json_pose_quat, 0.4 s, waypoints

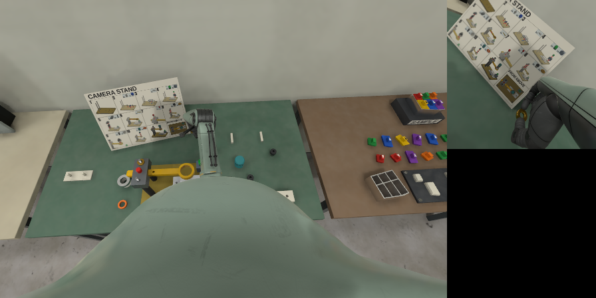R 683 110 89, 0 0 -100, 90 43 0, 11, tips 22 34 129, 23 75 131, 8 53 81, -14 50 72. Base. Camera 95 -4 942, 49 -3 -87, -6 -100 0
{"arm": {"position": [0.683, 0.110, 0.089], "rotation": [0.001, -0.534, -0.846, 0.001], "gripper": 0.011, "thumb": [0.022, 0.034, 0.129], "index": [0.023, 0.075, 0.131], "middle": [0.008, 0.053, 0.081], "ring": [-0.014, 0.050, 0.072]}, "base": [0.000, 0.000, 0.000]}

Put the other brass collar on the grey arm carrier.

{"arm": {"position": [0.684, 0.110, 0.089], "rotation": [0.000, -0.534, -0.846, 0.001], "gripper": 0.008, "thumb": [0.022, 0.035, 0.128], "index": [0.024, 0.072, 0.130]}, "base": [-0.079, 0.000, -0.003]}
